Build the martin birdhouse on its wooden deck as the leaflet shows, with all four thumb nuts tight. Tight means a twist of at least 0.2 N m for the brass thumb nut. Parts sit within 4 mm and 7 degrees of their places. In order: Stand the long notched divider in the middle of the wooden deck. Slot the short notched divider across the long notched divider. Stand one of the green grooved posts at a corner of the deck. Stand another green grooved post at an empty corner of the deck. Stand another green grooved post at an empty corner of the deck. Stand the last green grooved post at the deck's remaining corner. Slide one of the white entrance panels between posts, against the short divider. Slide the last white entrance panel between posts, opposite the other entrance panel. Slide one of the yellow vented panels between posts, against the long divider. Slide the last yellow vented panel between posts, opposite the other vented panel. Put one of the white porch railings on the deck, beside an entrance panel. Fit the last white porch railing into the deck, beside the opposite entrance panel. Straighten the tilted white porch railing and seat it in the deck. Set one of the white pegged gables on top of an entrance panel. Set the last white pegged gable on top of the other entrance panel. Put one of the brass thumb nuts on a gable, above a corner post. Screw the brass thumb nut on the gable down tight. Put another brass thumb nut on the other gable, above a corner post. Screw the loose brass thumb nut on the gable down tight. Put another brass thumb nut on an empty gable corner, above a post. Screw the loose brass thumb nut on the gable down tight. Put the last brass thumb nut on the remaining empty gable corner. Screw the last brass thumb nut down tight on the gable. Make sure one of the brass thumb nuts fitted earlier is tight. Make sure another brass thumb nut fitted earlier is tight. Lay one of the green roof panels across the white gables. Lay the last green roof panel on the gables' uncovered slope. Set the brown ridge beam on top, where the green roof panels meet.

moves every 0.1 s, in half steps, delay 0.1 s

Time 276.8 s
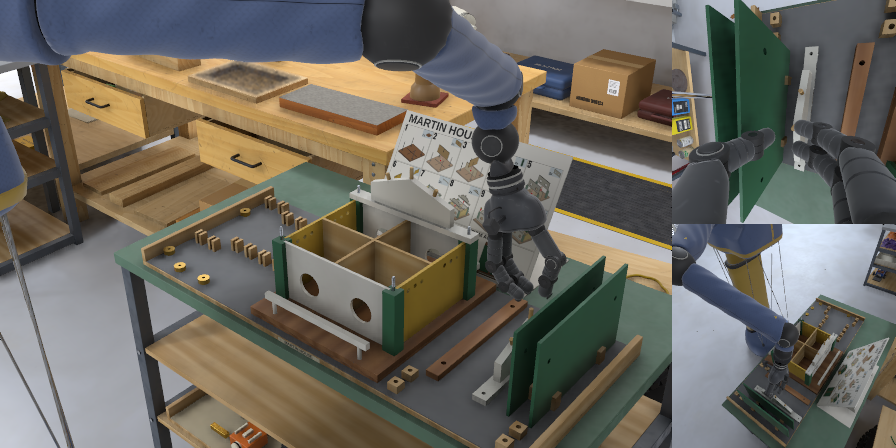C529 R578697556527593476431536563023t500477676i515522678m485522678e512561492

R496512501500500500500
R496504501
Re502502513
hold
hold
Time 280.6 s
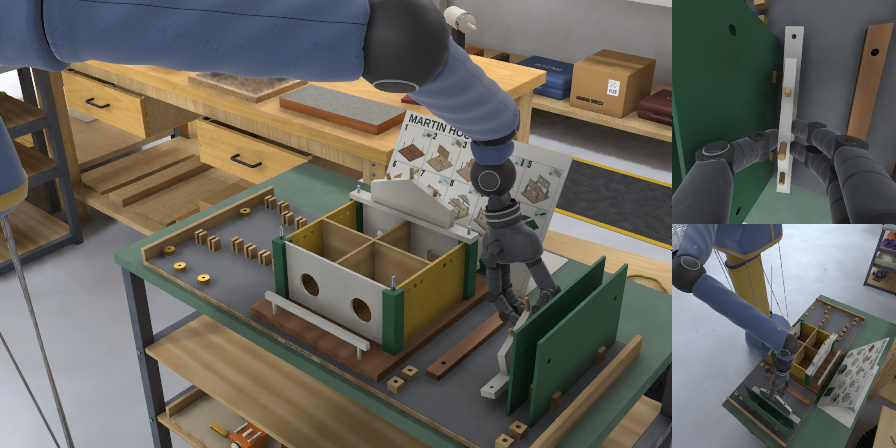C529 R577703556527593476431536563008t500486674i515516678m485516678e512563494

R462400512499482504500
R448402515498474506500
R441406517497470508500
R436412520499468508500
R436412520499468508500t500524488i500475488m500473487e492458468
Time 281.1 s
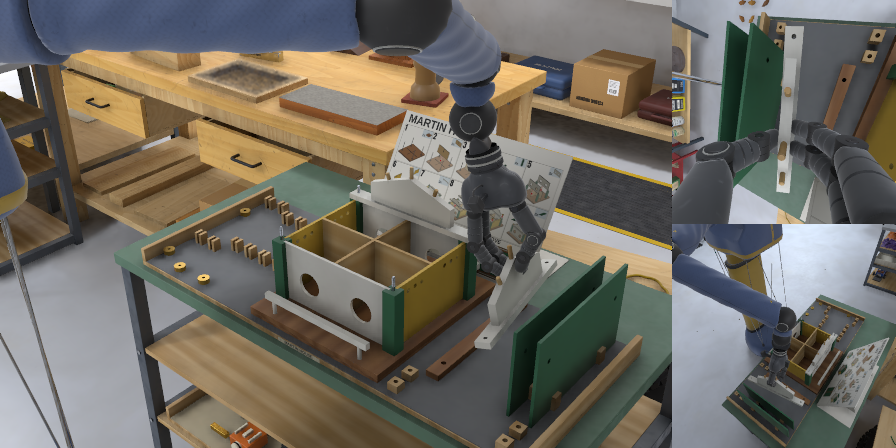C529 R566680559528594482418534546008t500486674i515516678m485516678e510549481

R434412519497468508500e492456474
R433412521497468508500
R431416520499466510500
R431420522499464510500
R428432523499464510500
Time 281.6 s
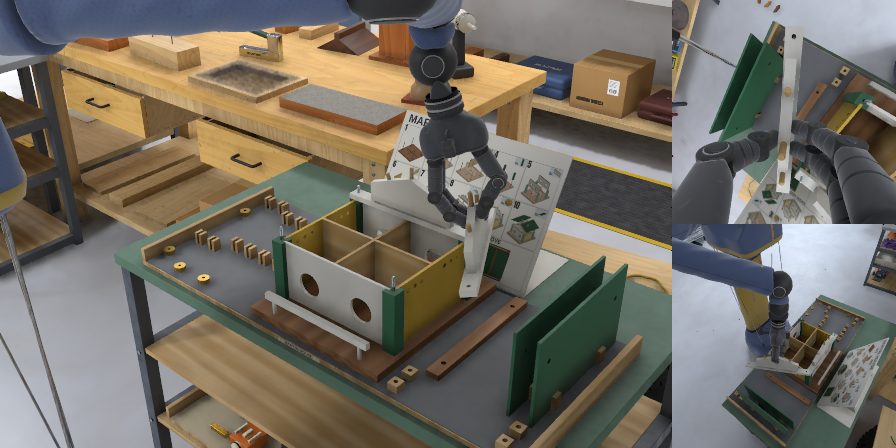C529 R548657564527596490406528517008t500486674i515516678m485516678e507539471

R426448523499464510500e493476489
R426470523499464510500e494468498
R427490525499462508500e496472505
R426510523499462508500e499494502
R426524523499464510500t500523489i500475487e503510503
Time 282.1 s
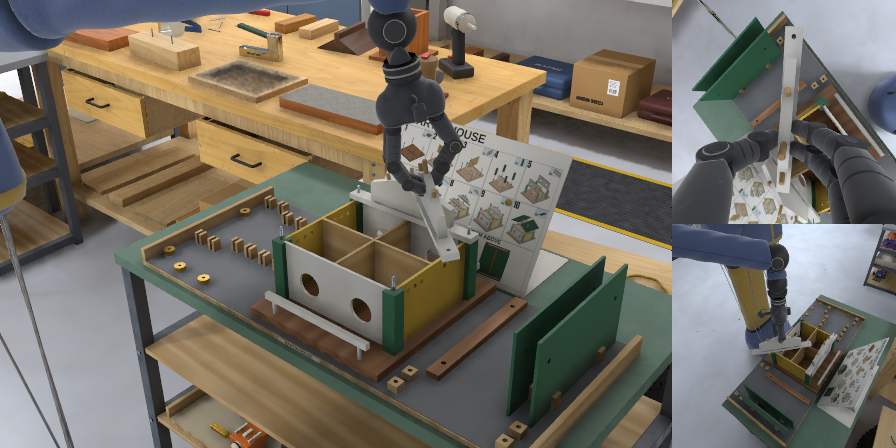C529 R529649571522597497404521483008t500486674i515516678m485516678e506532471

R427528521500464511500e503514503
R426528523501462509500
R426528523501462509500
R427528521499464508500
R428528523499464508500e507526509
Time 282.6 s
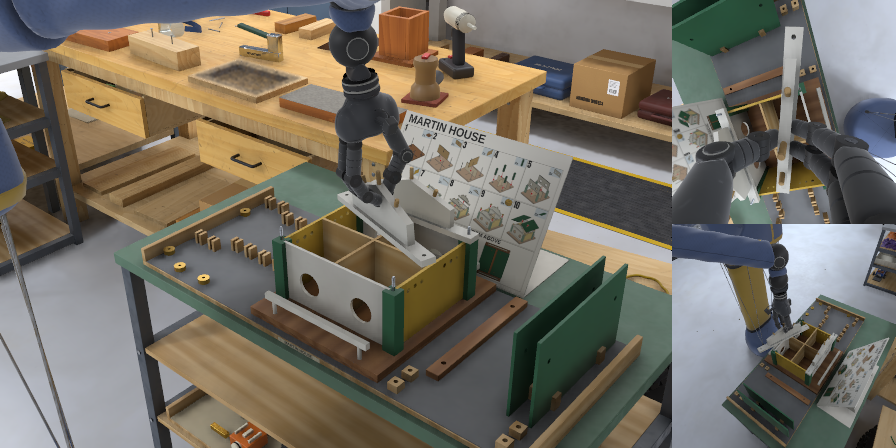C529 R509658577514599503415514450008t500485674i515516678m485516678e507536475

R429528521501464509500
R438528518501468509500m500472486
R450526514500474506500
R467522509501486504500
R483516505501494503500
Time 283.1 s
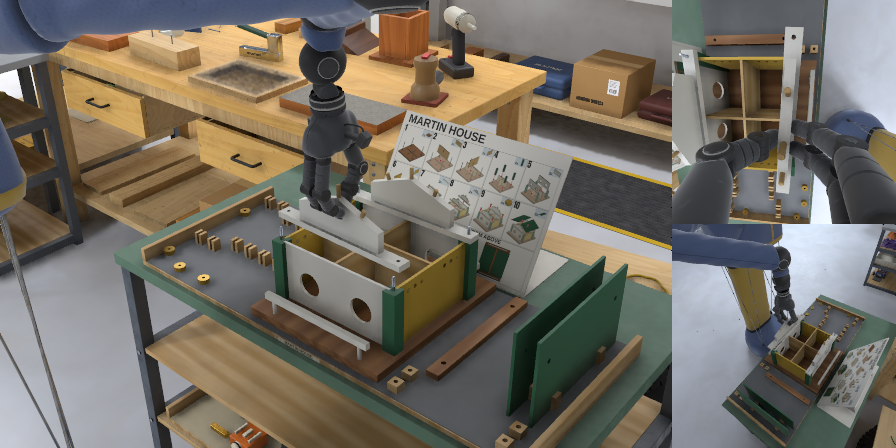C529 R493667582507600505432508427008t500485674i515516678m485516678e509541480

R494508500
R496502499
hold
hold
Rt500523490i500475487
hold
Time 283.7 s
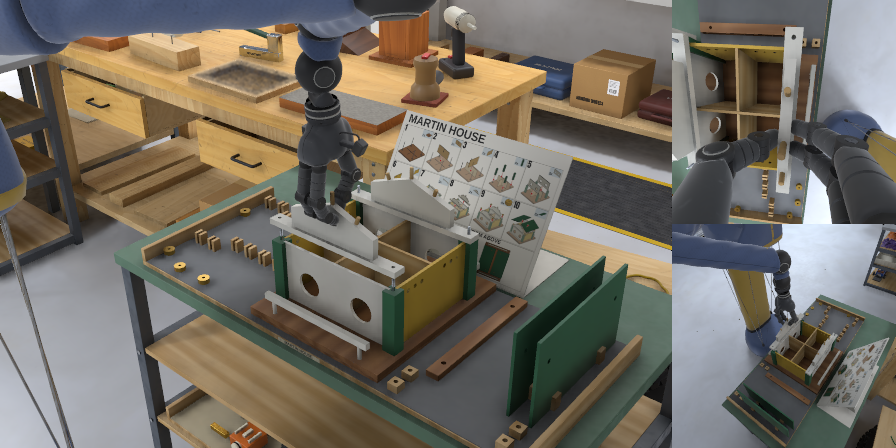C529 R492669582506600506433508426008t500485674i515516678m485516678e509542480

hold
hold
hold
R497502501
R499508502
R499510502
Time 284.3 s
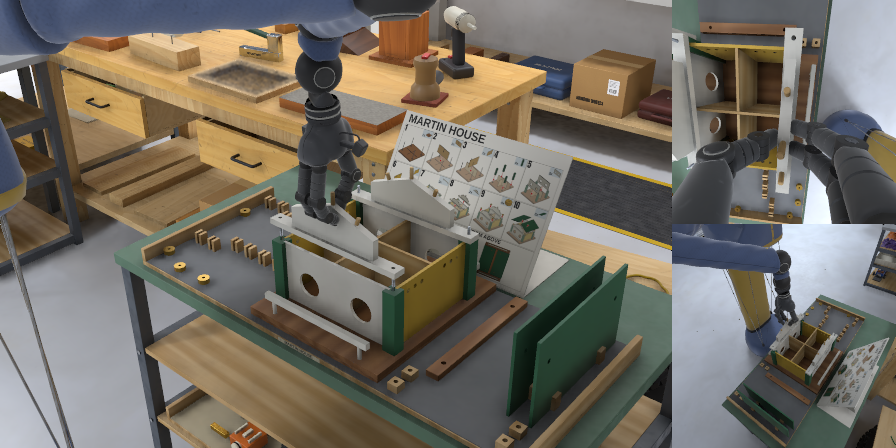C529 R492670582506600506433508426008t500485675i515515677m485515678e509543480

R497510501
R496512501
R496514501
R498518499
R498520499e501508503
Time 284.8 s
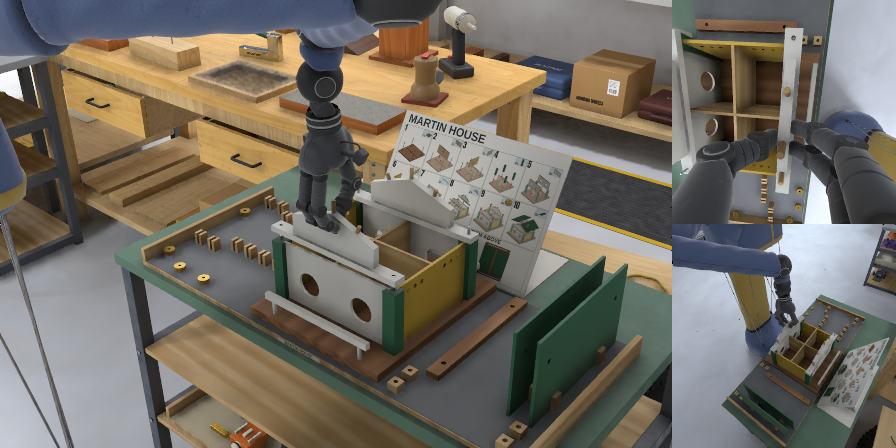C529 R492674582506600505433508426008t500485675i515515677m485515677e510545481

R496516501
R496510501
hold
hold
R497500501
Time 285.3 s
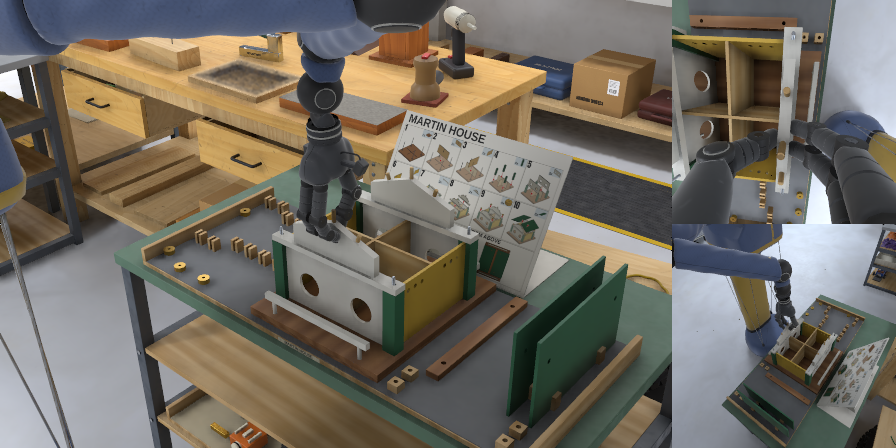C529 R492678582506600506433508426007t500484675i515515677m485515677e510546482

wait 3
Rt500521491i500478490m500475487
Rt500516494i500482492m500478489
Rt500511497i500487495m500484493
Rt500504499i500496498m500495498
Rt500500499i500501500m500501500
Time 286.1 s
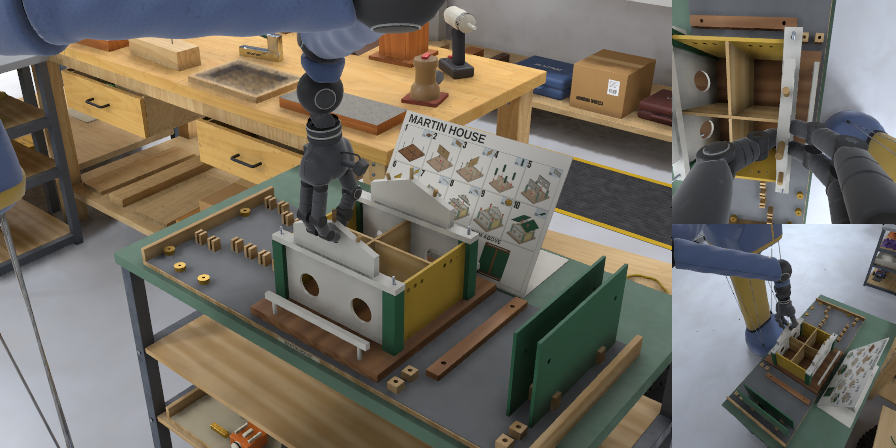C529 R492678582506600506433508426009t500483676i515514677m485514677e510546482

Rt500499499i500503500m500503500
Rt500498499i500503500m500504500
Rt500498499i500504500
Rt500498500m500503500
Rt500499500
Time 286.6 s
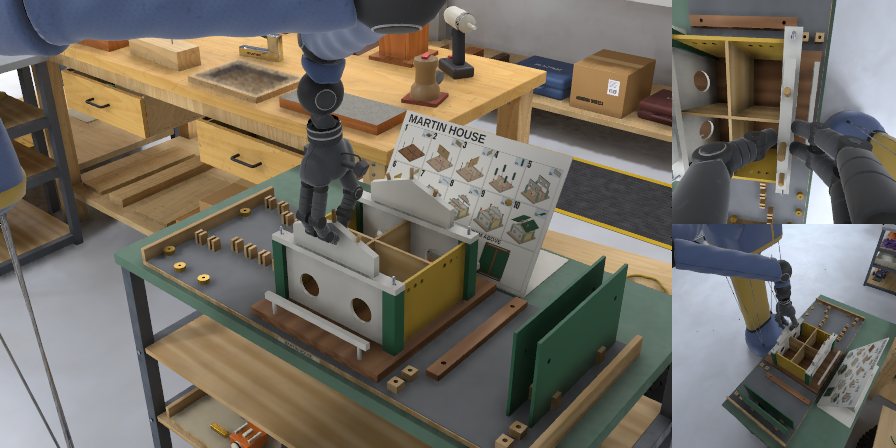C529 R493679582506600506433508426016t500480675i515519677m485519677e510546482

Rt500498500i500502500m500503500
R496494499t500497501i500503501m500503501
R496488499t500496501m500503501
R497470501
R497448503
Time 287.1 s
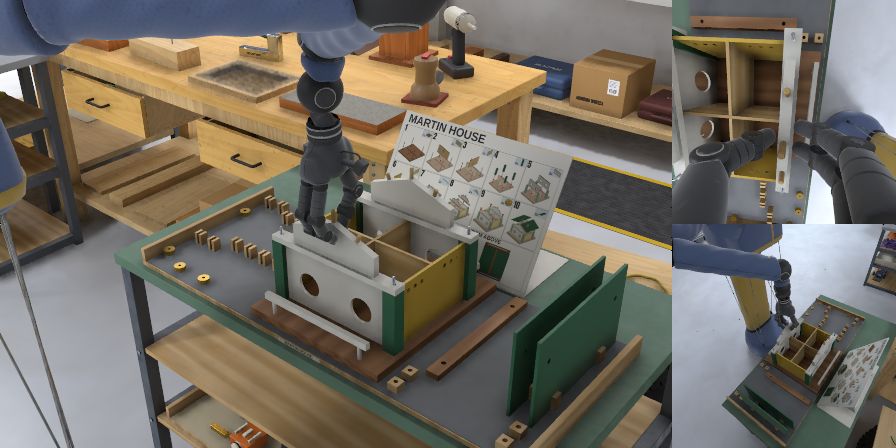C529 R492676582506600506433508426023t500476676i515522678m485523678e510545481

R495424502i500501500
R487412506498498499500t500499500m500501500e494458494
R460432524497492501500i500501500e499460527
R429464545497488503500i500501500
R412490556495486502500
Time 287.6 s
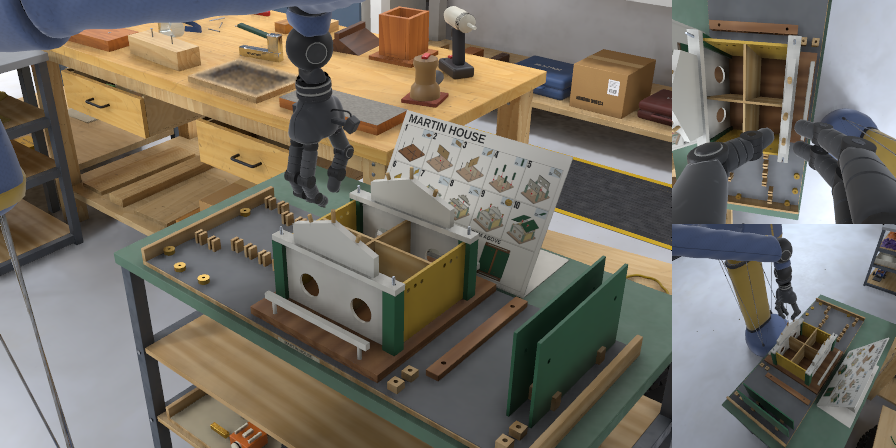C529 R484659587505600505437508423025t500475676i515523678m485523678e510536486

R412508558496484501500t500499500i500501500m500501500
R413526554497484501500e508508598
R417538547499486502500e503518594
R425552543499488502500e500534589
R430564541499488502500e500548585
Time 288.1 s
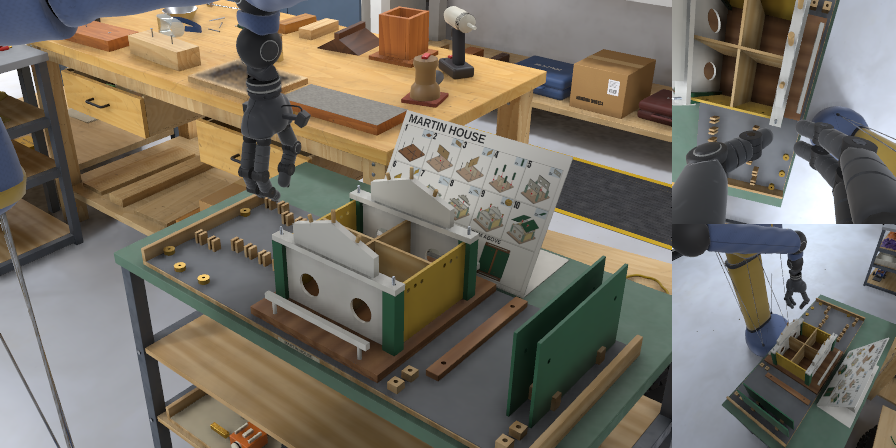C529 R462668601504600503448504415027t500474676i515524678m485524678e511539516

R435568540499488502500e496554583
R435572539499488502500e492558582
R436574537499490502500e489562579
R436572537499490502500
R436574537499488502500
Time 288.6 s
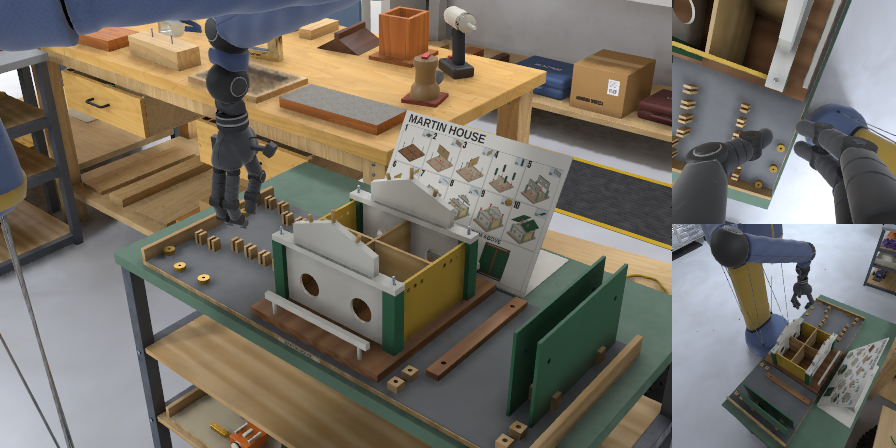C529 R444688613502600501457502410027t500474676i515524678m485524678e508554541

R438574537500488500500e478564573
R438572537500490500500e474558573
R436572537499490502500t500499501i500501500m500501500e472562566
R439574535500490500500e470568561
R444574533502490501500t500499500e467562556
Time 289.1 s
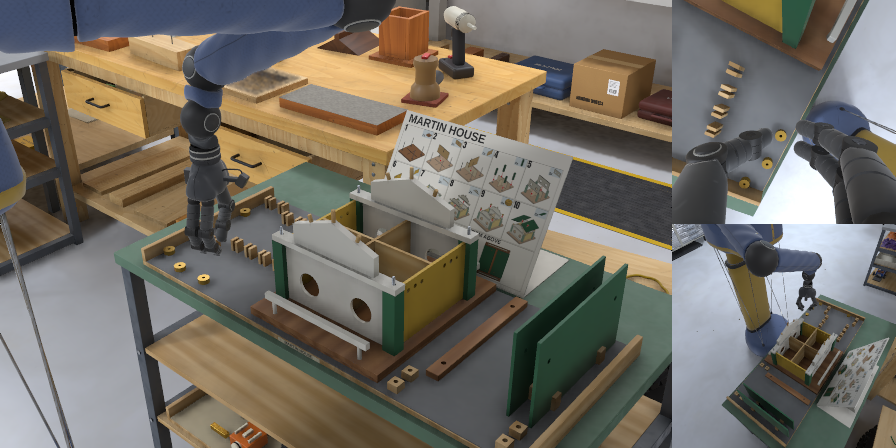C529 R427710623501600499467500406029t500473677i515525678m485525678e500571563

R460566524e474552537
R477554511500496500500e486546514
R490534505e493534502
R496520501e499518496
R497508501
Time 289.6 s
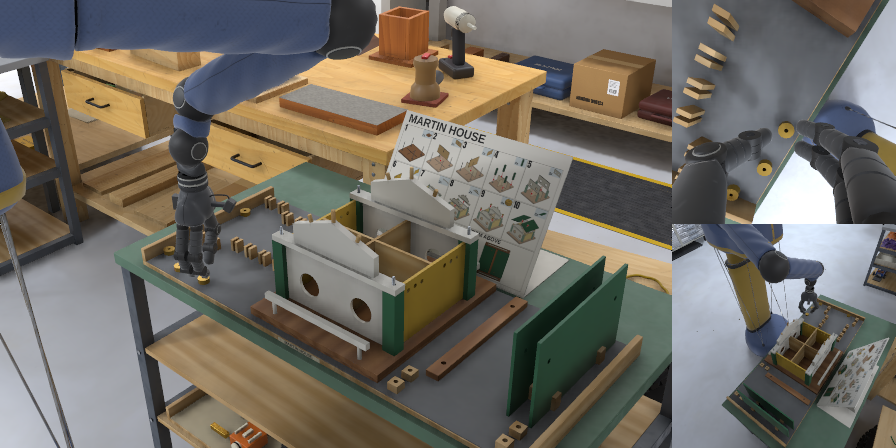C529 R422723627501600499470500404029t500473676i515525678m485525678e495582570

R497504501
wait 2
R498498499
hold
R496500499
R496508499
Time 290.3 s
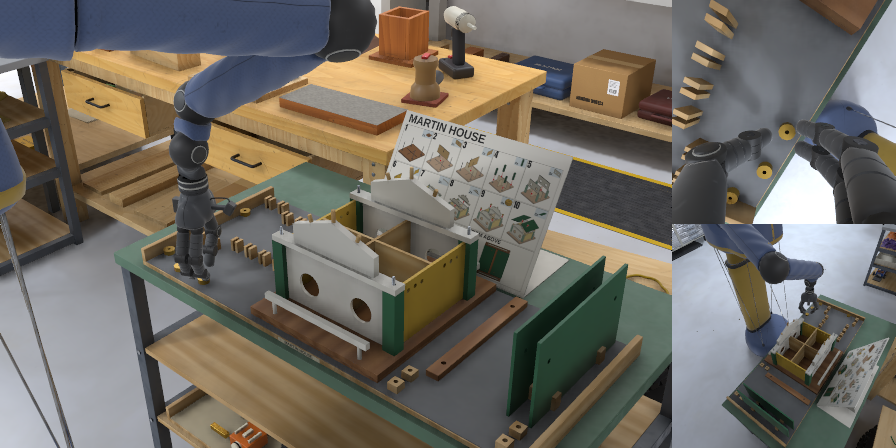C529 R422724627501600500470500404029t500473676i515525678m485525678e495582570

R496518501
R497522501
R497520501
R498512499
hold
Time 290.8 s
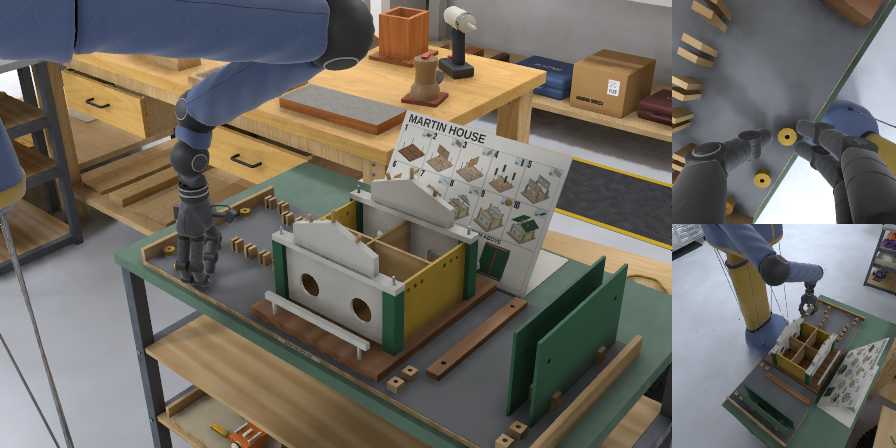C529 R421729627501600499470500404029t500473676i515525678m485525678e494586570

R498500499
Rt500503500i500496500m500495500
Rt500504500i500495500
hold
R497500501t500504500i500495500m500494499
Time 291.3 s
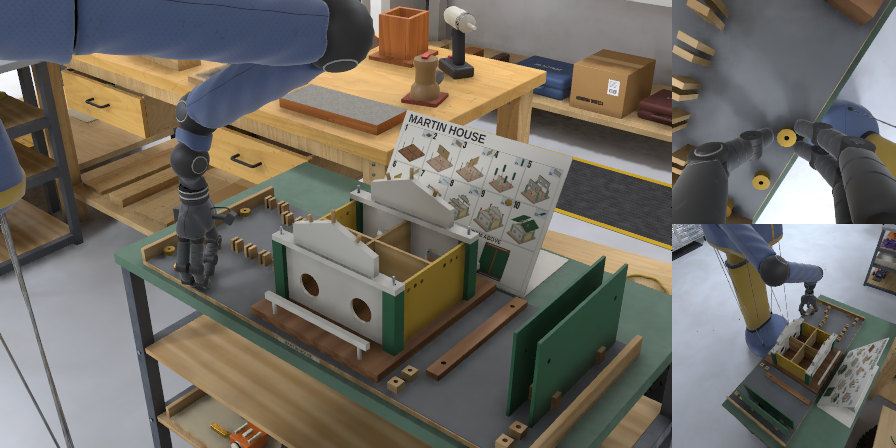C529 R421729626500600499470500404023t500476676i515521678m485524679e494586570

Rt500504500i500495500m500494499
Rt500504500i500495500m500494499
Rt500504500i500500499m500495500
Rt500502499i500498499m500498499
Rt500507497i500493498m500495498
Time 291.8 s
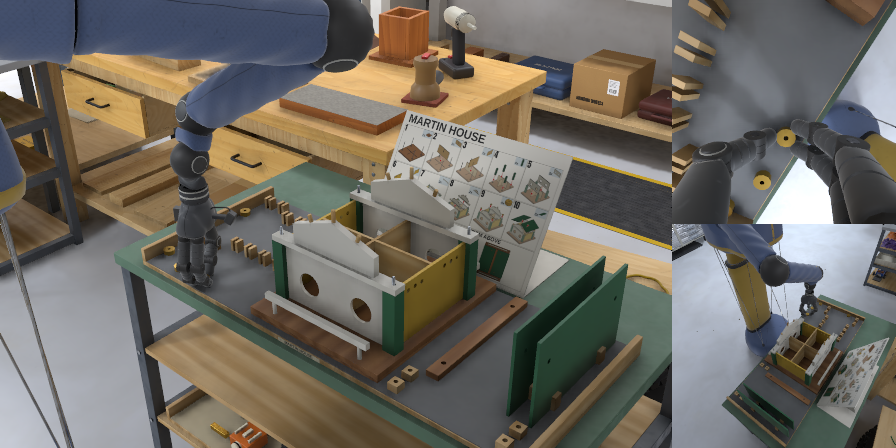C529 R422729627501600500470500404017t500479677i515518678m485519678e494586570

Rt500513495i500489496m500491496
Rt500514494i500489496m500490496
hold
Rt500513495m500490497
Rt500508497i500494498m500493498
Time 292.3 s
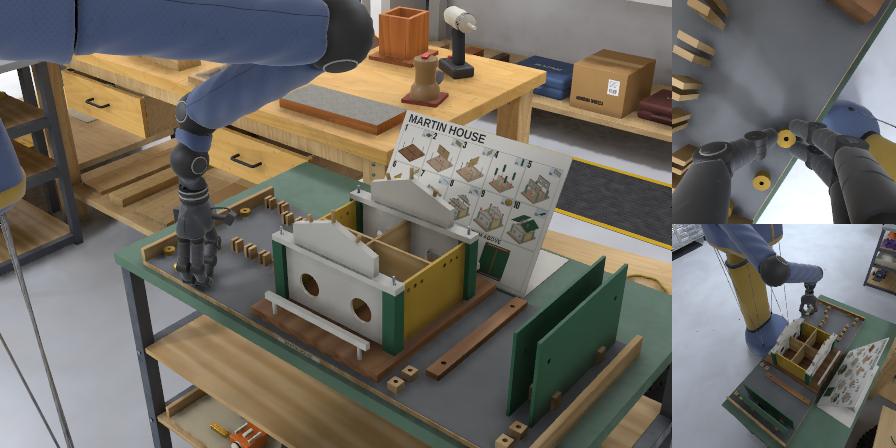C529 R421730627501600500470500404013t500481675i515516677m485518677e494586570

hold
R498496499
R498486499
R497470501
R500444500
R505422498e519442488
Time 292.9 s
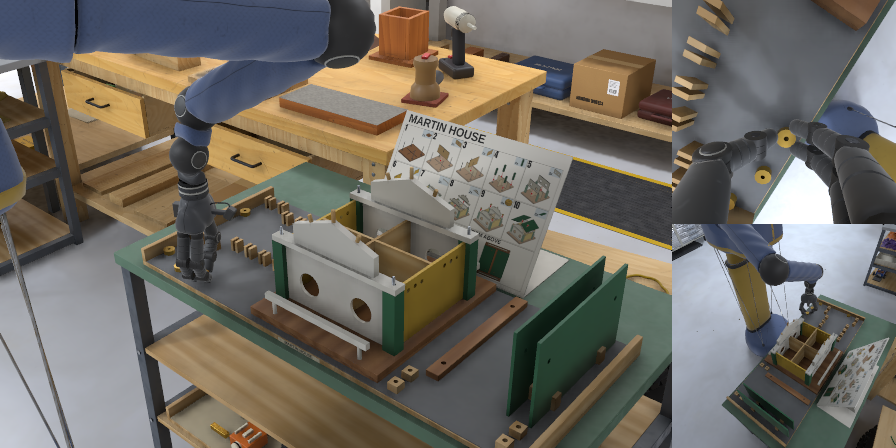C529 R422723626501600500470500404014t500481675i515516677m485518678e495582569

R527414489500496500500t500509497i500493498m500492497e525430473
R548416479498494499500t500510497i500492498m500491497e535426451
R558420474497494501500t500512496i500491497m500490497e535430438
R561422471500494500500i500490496m500489496
R561422471500494500500t500513495
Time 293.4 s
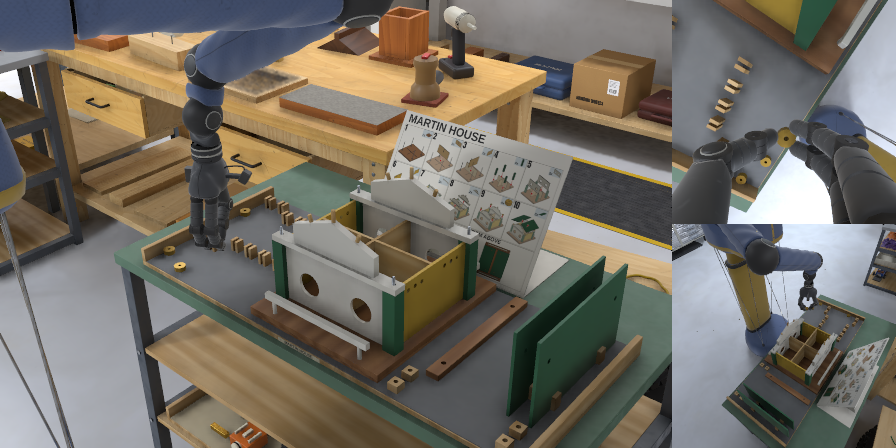C529 R435701621501600500475501403013t500481676i515516678m485518678e503562556

R561422473498492499500
R558422474498492499500
R558420474498494499500e517436429
R561420473498494499500e513436428
R563422473498492499500e510442425
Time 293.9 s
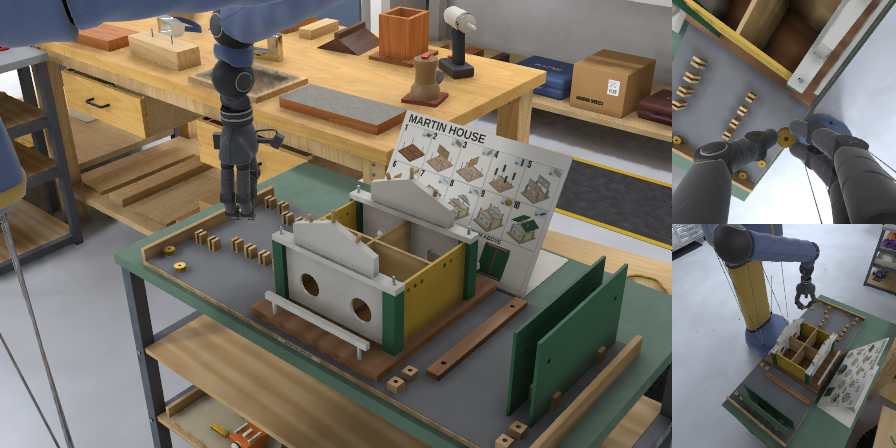C529 R452679613501600500481500402013t500481676i515516678m485518678e509545535

R563426472498492499500e509448420
R559438472498494499500e507460426
R543494481500496500500e505498455
R525556490498496499500e507536487
R510572495498498499500e504550506
